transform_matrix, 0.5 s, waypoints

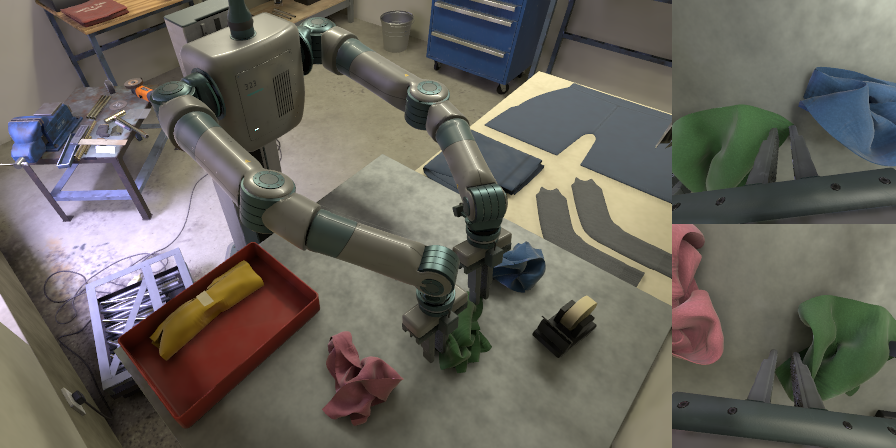R 852 -188 26, 12 0 -99, 16 99 2, 22. L 842 0 19, 21 -8 -97, 25 97 -2, 18. Base. Camera 1033 -603 887, -51 45 -73, 71 71 -5
right matrix: -0.980 0.156 0.124 0.852 0.158 0.987 0.005 -0.188 -0.121 0.024 -0.992 0.026; gripper: 0.022
left matrix: -0.945 0.248 0.213 0.842 0.237 0.968 -0.079 0.000 -0.226 -0.024 -0.974 0.019; gripper: 0.018
base: 0.000 0.000 0.000

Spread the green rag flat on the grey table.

right matrix: -0.980 0.154 0.127 0.852 0.156 0.988 0.004 -0.188 -0.125 0.024 -0.992 0.026
left matrix: -0.947 0.242 0.212 0.842 0.231 0.970 -0.078 0.001 -0.224 -0.025 -0.974 0.017; gripper: 0.014
